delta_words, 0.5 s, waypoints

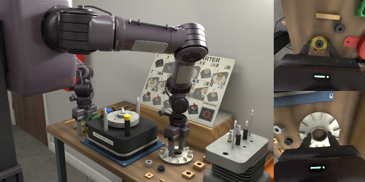R 160 574 1000, 0 100 0, 70 0 71, 54. L -244 583 1216, 0 100 0, 70 0 71, 57. Base. Camera 598, 0 30 95, 100 0 0

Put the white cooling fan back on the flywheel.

R left 21 up 113 away 10 tipaway 0 close 9 L down 1 tipaway 0 close 9 B500500500
